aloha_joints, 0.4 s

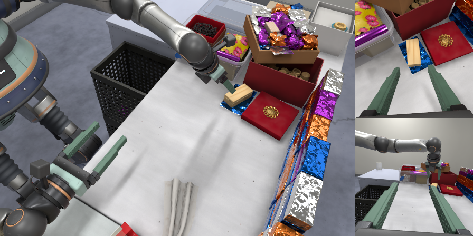R joints 41 24 -32 80 -58 66 -73, 505 -11 938, 1 100 0, 100 -1 0, 66. L joints 80 25 -73 52 -142 92 87, 650 354 862, 27 53 -81, 90 -44 2, 58. Torso joints 244. Camera 791 -244 1440, -27 55 -79, 88 48 4
[1.395, 0.434, -1.270, 0.911, -2.470, 1.610, 1.523, 0.72, 0.720, 0.422, -0.557, 1.388, -1.010, 1.148, -1.279, 0.82, 0.244]

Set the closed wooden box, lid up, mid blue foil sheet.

done
